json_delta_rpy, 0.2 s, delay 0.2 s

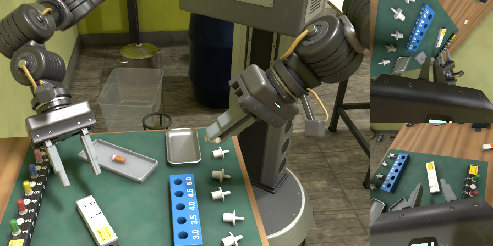R 716 41 76, 29 68 -67, 92 -39 0, 46. L 582 234 165, 43 -58 -69, 67 -30 68, 11. Camera 1050 509 563, -66 -48 -57, -58 81 -1

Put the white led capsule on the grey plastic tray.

{"right": {"position": {"x": -5.6, "y": -5.5, "z": 8.8}, "rotation": {"roll": -0.1, "pitch": -0.2, "yaw": 0.3}}, "left": {"position": {"x": 0.3, "y": -23.8, "z": -6.1}, "rotation": {"roll": -3.2, "pitch": 5.9, "yaw": 5.1}, "grip": 0.00}}
